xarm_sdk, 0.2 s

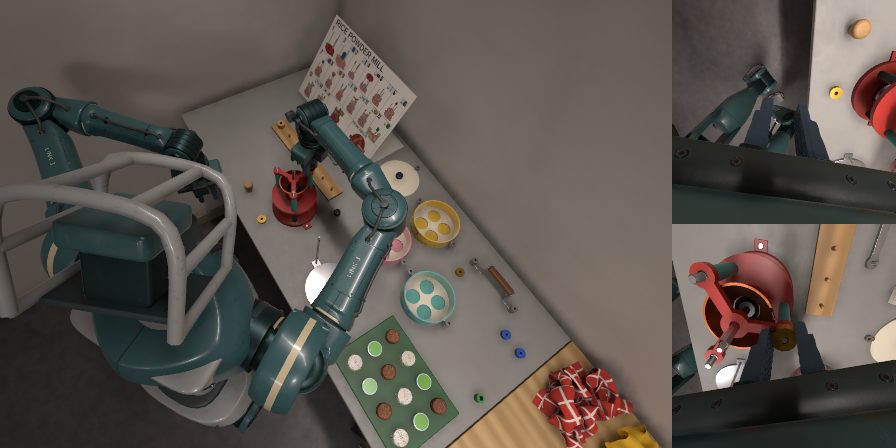R 516 13 187, 0 0 -100, 99 -16 0, 25. L 301 202 181, 0 0 -100, 71 -70 0, 25. Base. Camera 9 -249 1020, 42 13 -90, 46 -88 9
right.set_servo_cartesian([516.4, 12.7, 186.9, -179.9, 0.2, 80.9])
right.set_gripper_position(194)
left.set_servo_cartesian([301.0, 202.1, 181.4, 179.9, -0.1, 45.4])
left.set_gripper_position(193)
base.move(0.0, 0.0, 0.0)

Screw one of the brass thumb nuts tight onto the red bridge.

right.set_servo_cartesian([517.2, 9.9, 186.9, -180.5, 0.4, 77.9])
right.set_gripper_position(132)
left.set_servo_cartesian([301.1, 201.8, 181.4, 179.8, -0.2, 45.5])
